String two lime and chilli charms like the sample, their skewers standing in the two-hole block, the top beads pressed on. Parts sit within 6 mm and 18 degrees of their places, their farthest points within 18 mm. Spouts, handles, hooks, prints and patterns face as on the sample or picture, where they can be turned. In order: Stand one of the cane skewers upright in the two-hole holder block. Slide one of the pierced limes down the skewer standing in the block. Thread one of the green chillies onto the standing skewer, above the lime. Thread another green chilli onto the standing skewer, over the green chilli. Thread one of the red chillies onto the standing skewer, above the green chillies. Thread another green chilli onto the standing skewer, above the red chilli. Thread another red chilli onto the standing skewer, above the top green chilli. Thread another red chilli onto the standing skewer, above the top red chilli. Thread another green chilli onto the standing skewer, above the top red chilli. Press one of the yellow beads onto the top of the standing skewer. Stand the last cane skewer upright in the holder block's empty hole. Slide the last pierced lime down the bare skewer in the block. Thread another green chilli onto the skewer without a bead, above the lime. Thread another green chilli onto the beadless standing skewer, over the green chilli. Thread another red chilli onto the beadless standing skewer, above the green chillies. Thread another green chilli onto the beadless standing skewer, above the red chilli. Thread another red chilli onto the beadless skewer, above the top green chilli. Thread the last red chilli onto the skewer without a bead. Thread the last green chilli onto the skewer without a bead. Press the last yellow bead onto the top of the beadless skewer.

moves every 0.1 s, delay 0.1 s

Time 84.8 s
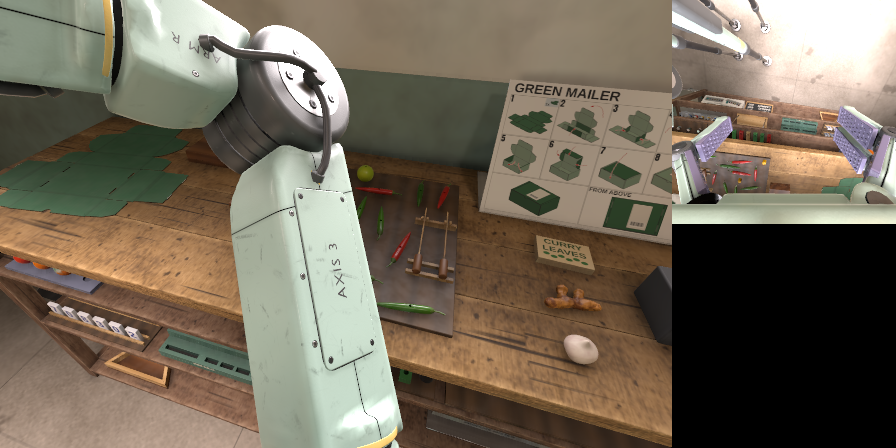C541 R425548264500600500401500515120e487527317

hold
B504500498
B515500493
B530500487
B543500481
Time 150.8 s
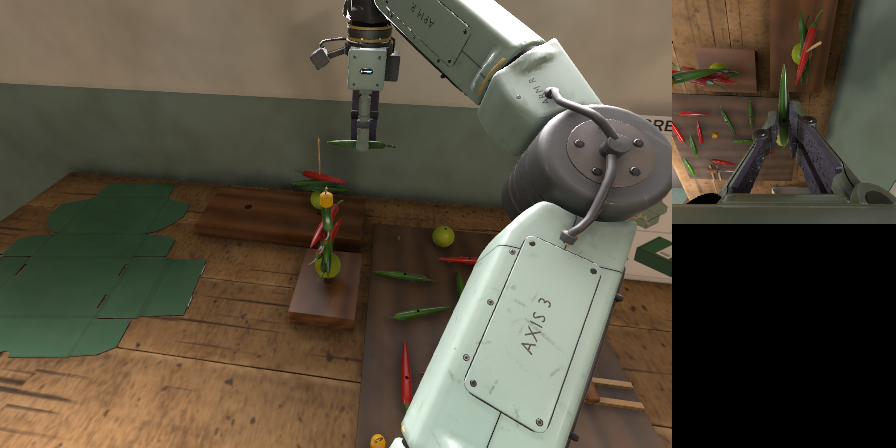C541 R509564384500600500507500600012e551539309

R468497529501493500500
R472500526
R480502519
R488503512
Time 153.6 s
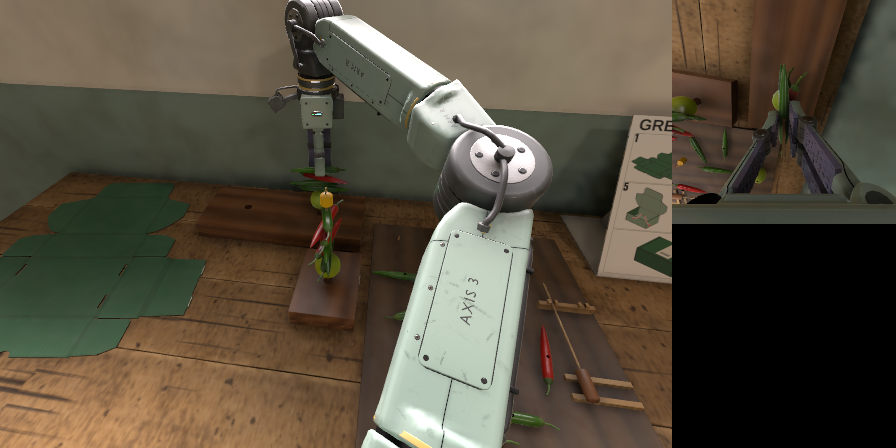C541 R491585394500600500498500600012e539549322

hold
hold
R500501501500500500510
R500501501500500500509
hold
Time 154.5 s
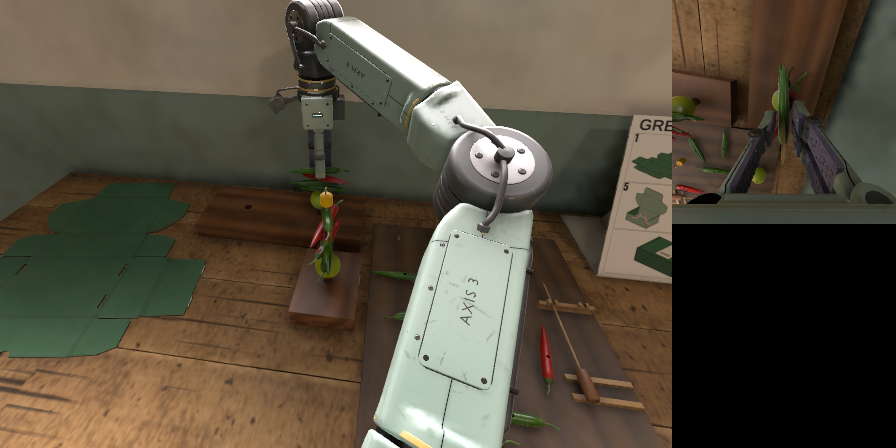C541 R492585394500600500498500600021e539549322

R523482500
R537485494500498500500
R543493485500493500500
R546500474500487500500
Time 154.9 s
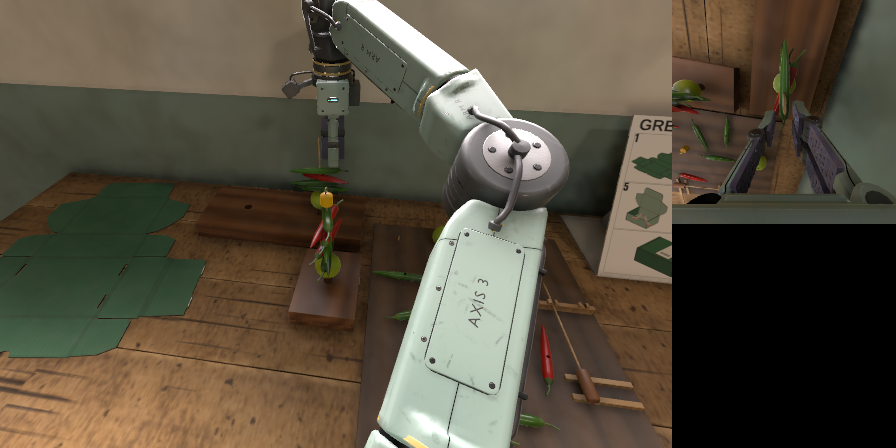C541 R500578393500600500497500600021e542546319

R542507464500483500500
R539510458500481500500
R538511456499481500500
R538512457499481500500e538504457
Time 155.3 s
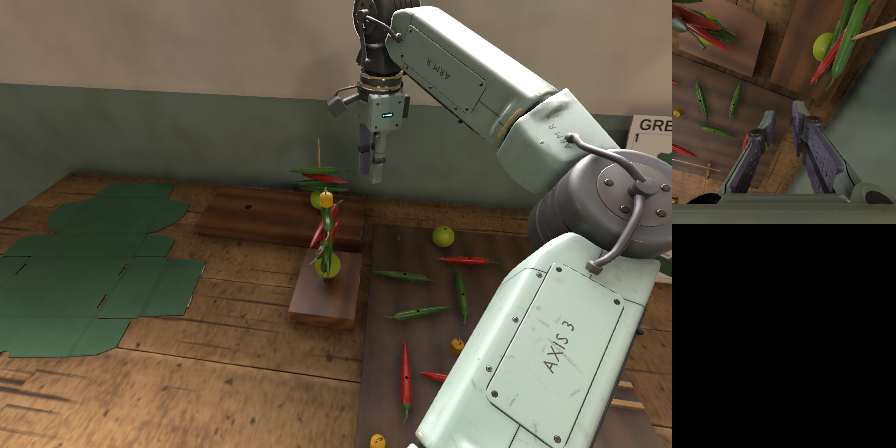C541 R519580379500600501474499597021e562548305

R538512457499480500500e534500452
R538511457499480500500e530505454
R537511457499480500500e526502450
R538512457499480500500e522502448
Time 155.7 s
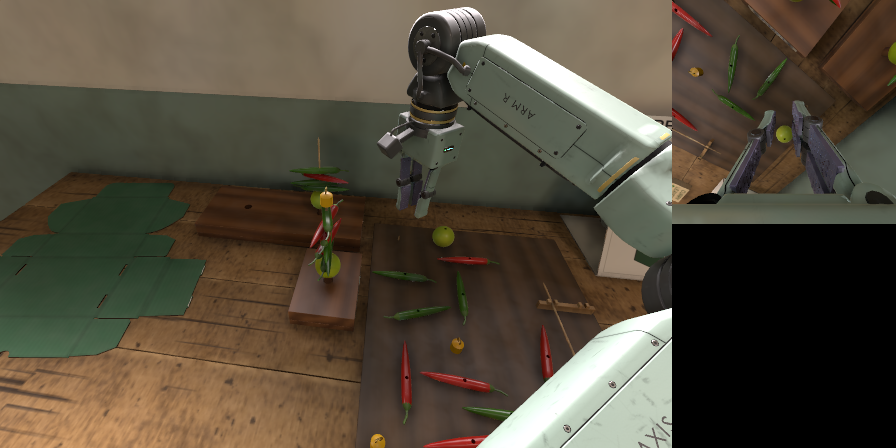C541 R535585360501600501447499585021e578551284

R537511458499481500500e518503448
R537512458499481500500e514503447
R538512458499481500500e511506448
R538512457499480500500e507505446
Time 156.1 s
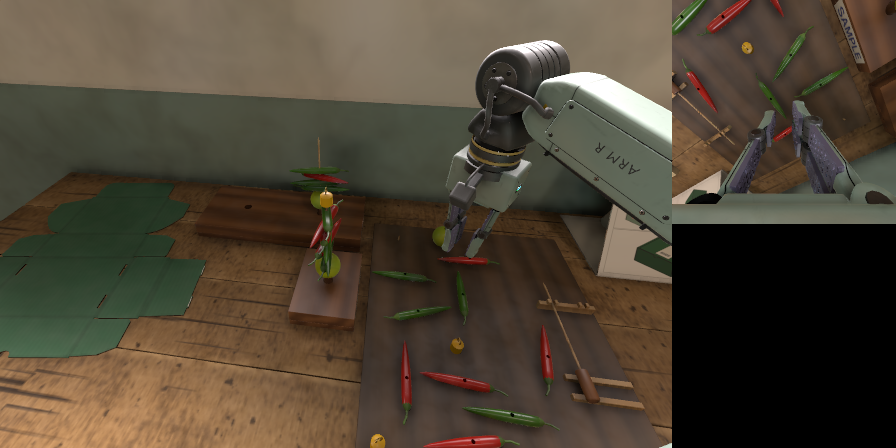C541 R552590341500600501424500565021e586552260

R537514458499480500500e504508448
R535518461499483500500e500507451
R532522467499487500500e497504456
R527524473499493500500e497507465
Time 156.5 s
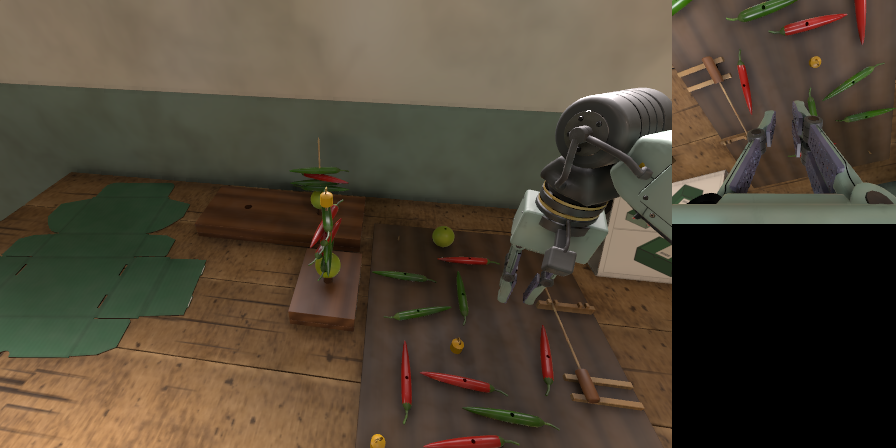C541 R568597323500600501409500542021e588555237

R522525478e499514473
R517523483500499499500e500517480
R511517489e500512488
R506510494e499504494
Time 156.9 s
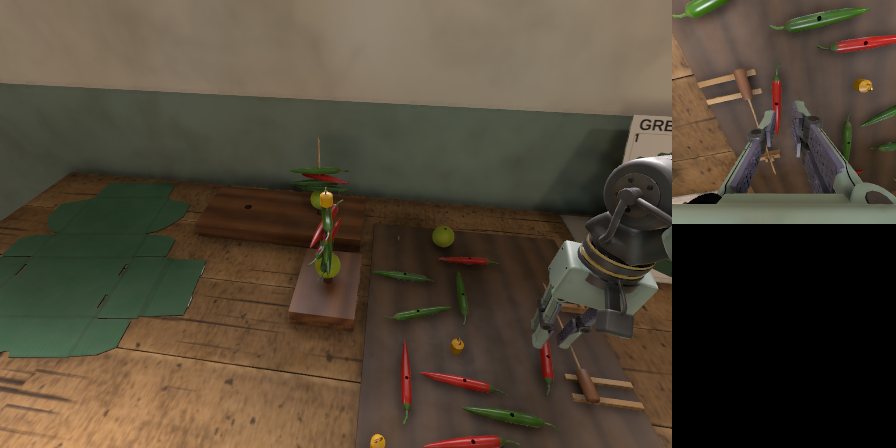C541 R578608313500600500406500535021e587561224

Re500502498
hold
hold
hold
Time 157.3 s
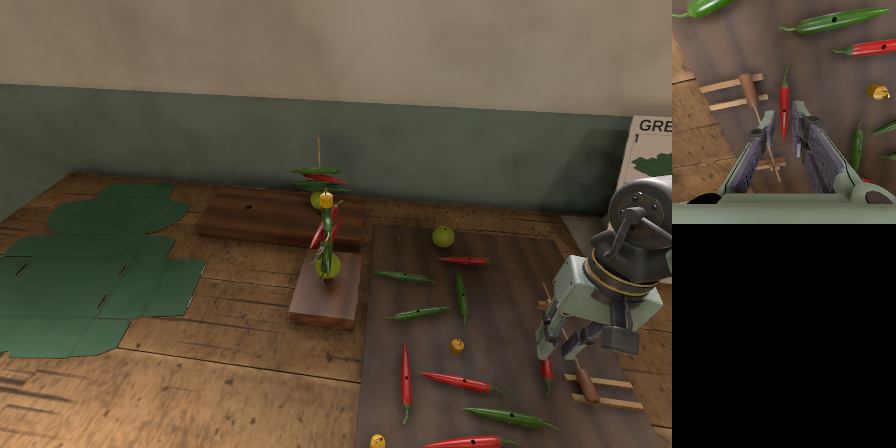C541 R579610312500600500406500535021e587563222

R500504500499501501500
R500508500
R500512500
R500515500
R500514500
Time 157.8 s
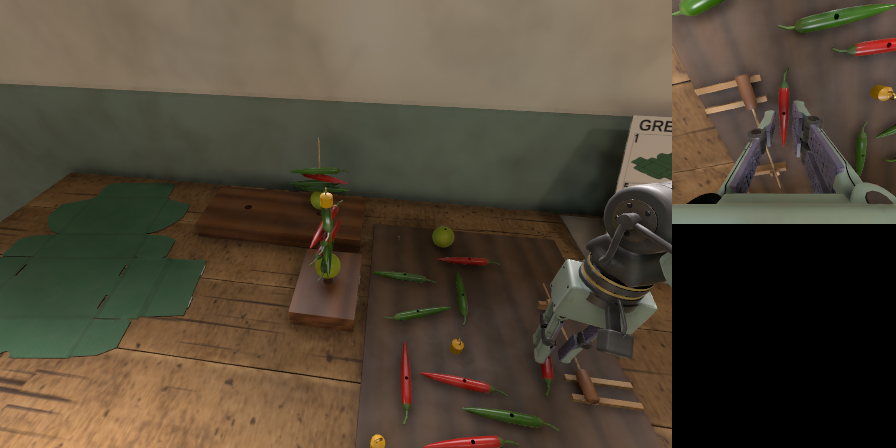C541 R579614312500600499407500536021e588565222

R500509501
R500504500
R500501500
hold
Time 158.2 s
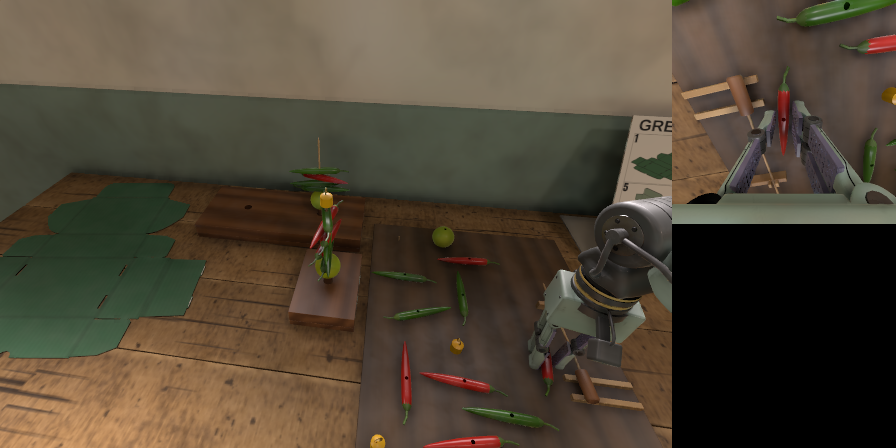C541 R579618312500600500407500536021e588566222

R500500500500500500488
hold
hold
hold
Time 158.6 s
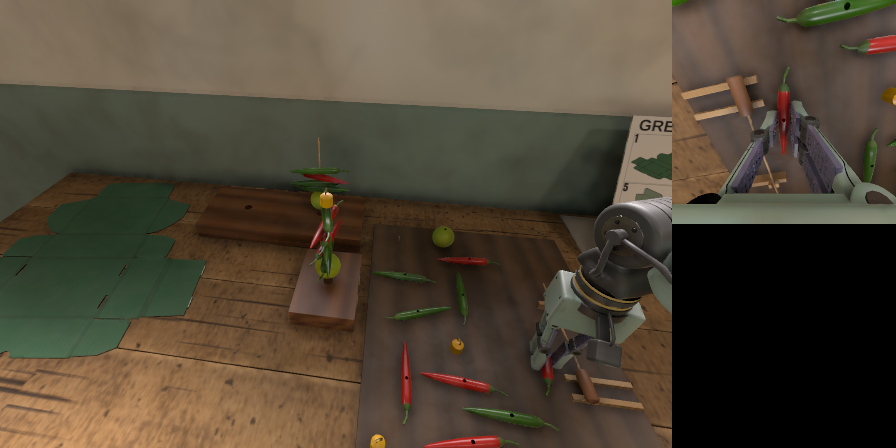C541 R579618312500600500407500536013e588566222

hold
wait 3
R500493500
R500484500
R498472502
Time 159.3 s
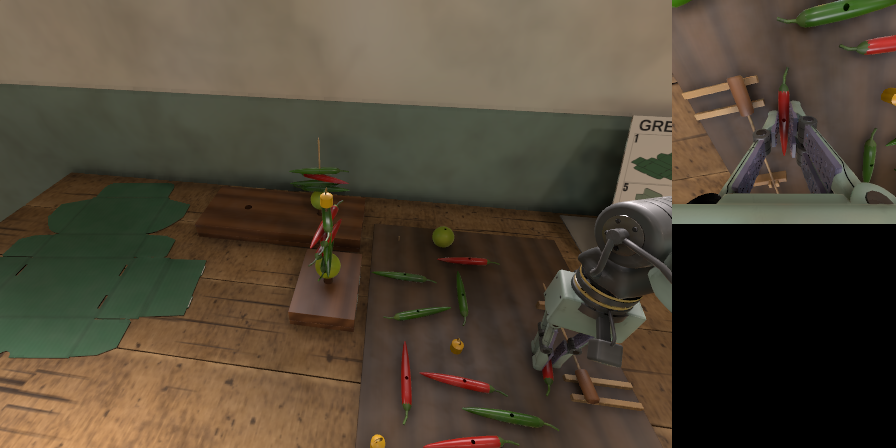C541 R579617312500600500407500536012e588566222

R494461506500502500500
R485458515500508500500
R476461524500514500500e496467529
R469465532499518500500
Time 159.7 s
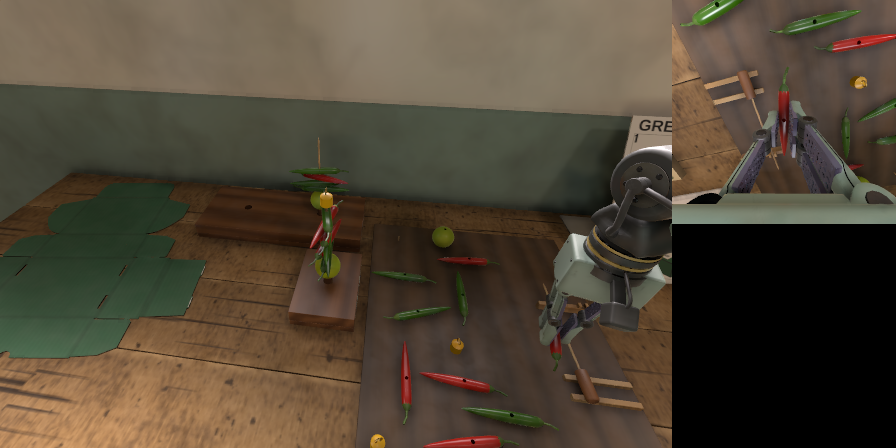C541 R576601315500600500409500541012e587557227

R464468537500520500500
R461470539500520500500e495482549
R460470539500520500500e494487552
R461473539501520500500e492492553
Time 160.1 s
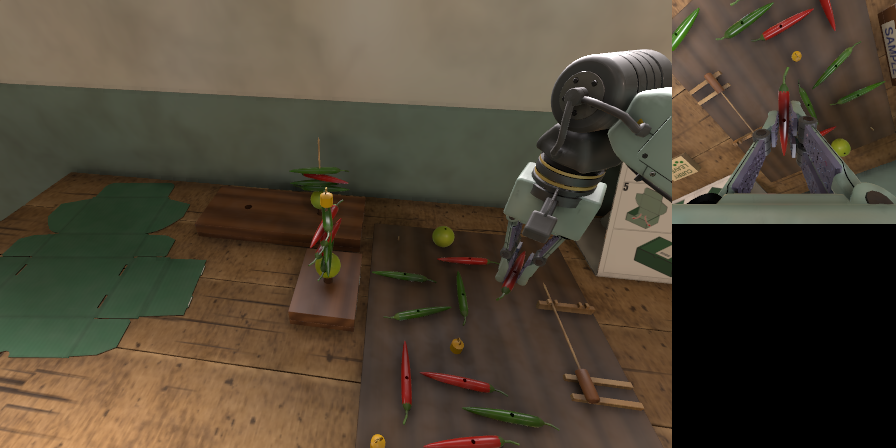C541 R561586330500600499424501565012e585544246

R460474540501520500500e485486551
R461477539500520500500e478479547
R461478540500520500500e478487549
R460480540501521500500e476492549
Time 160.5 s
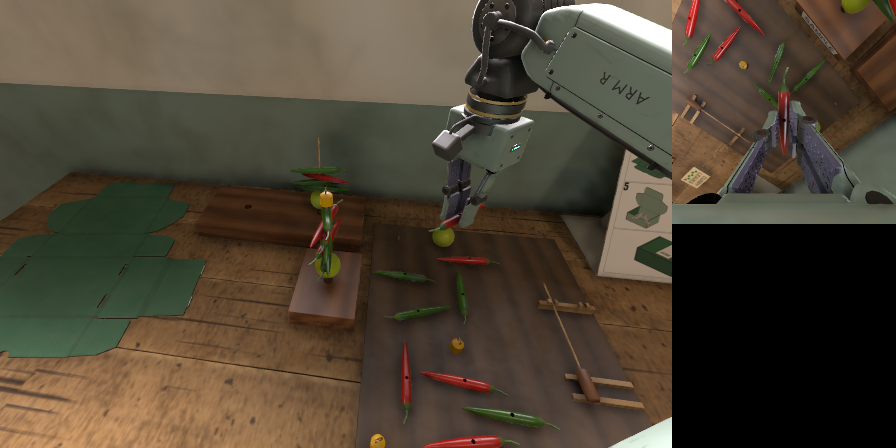C541 R544575347500600499447501585012e578537268

R460483541501521500500e473496549
R460484540501520500500e470497548
R460487540501520500500e465494544
R458489542501520500500
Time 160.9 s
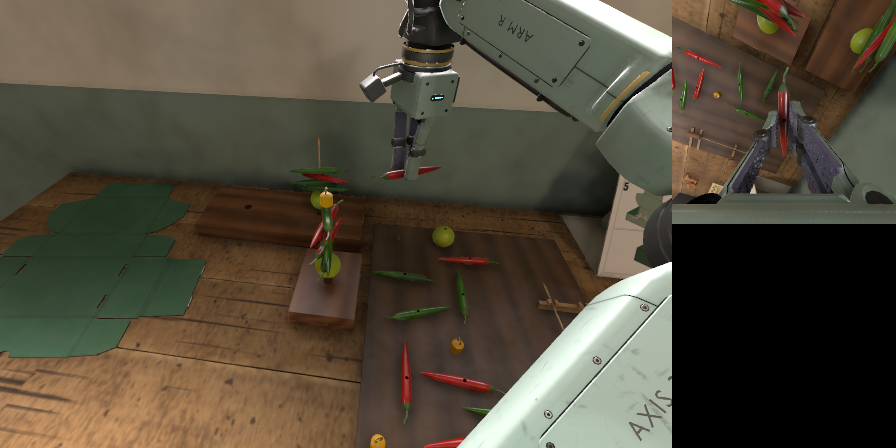C541 R524566368500600499480501598012e561534295

R458490543501519500500
R460493541501516500500
R465497536501511499500
R469500533
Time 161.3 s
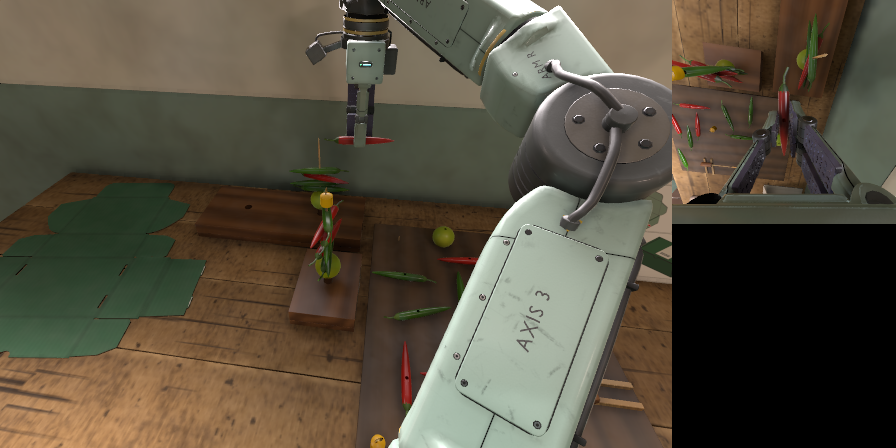C541 R508562383499600499504501600012e546533308

R471503530501502500500
R479504523
R488504514
R496503507
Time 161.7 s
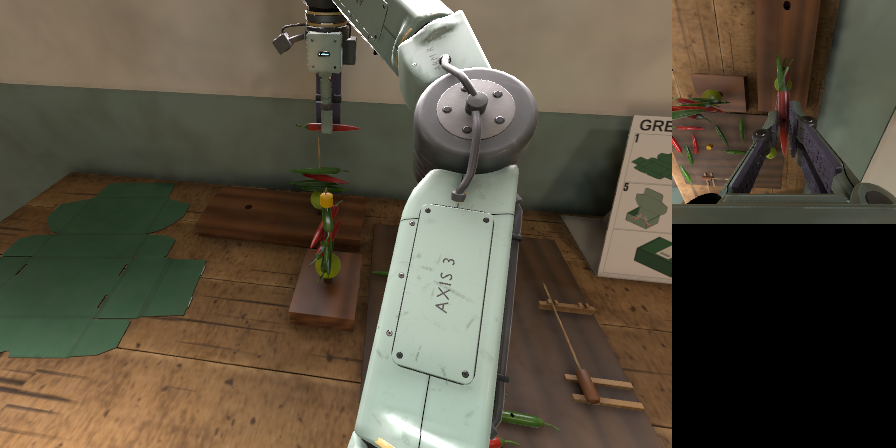C541 R495562396499600499510501600012e528535319

hold
hold
hold
R498500496501500500500
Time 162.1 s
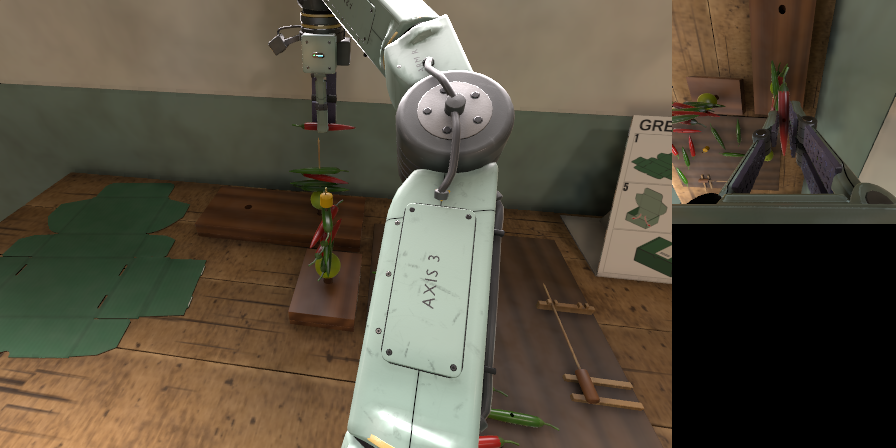C541 R494563397500600499509501600012e526536320

R495500492
R495501491
R496503493
R498504497
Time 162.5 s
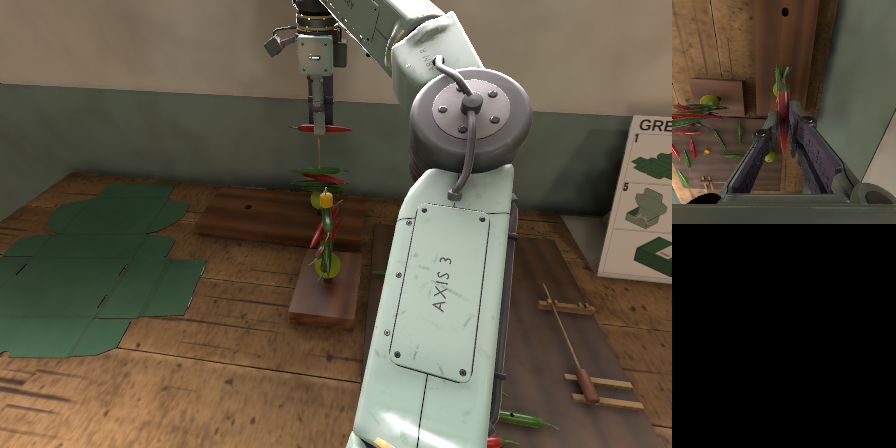C541 R492563395500600501509500600012e529535319

R500504500
R500505500
R500507500
R500508500
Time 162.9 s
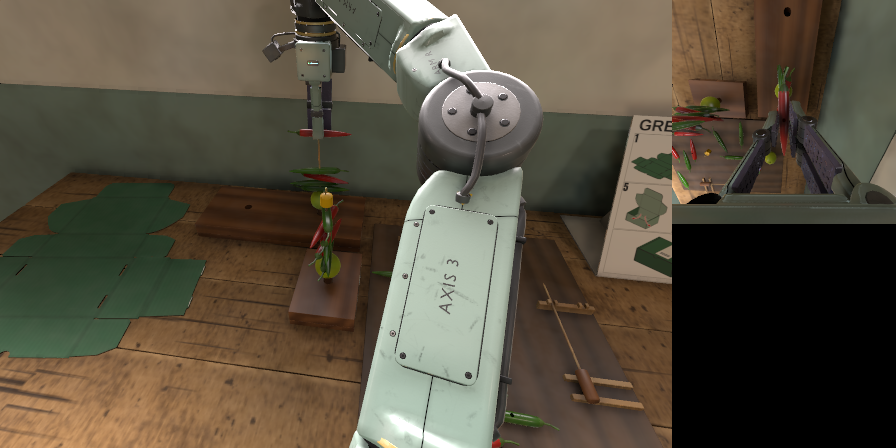C541 R491565394500600500509500600012e530535318

R500511500
R500515500
R500519500
R501521500
